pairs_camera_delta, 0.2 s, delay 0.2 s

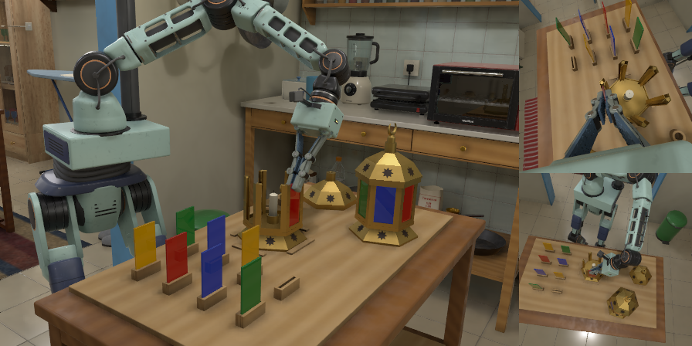R 78 19 1107, -33 93 -18, -80 -18 57, 3. Camera 480, 2 -96 -28

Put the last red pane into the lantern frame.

position x=+0 y=+0 z=+0 grip=+25
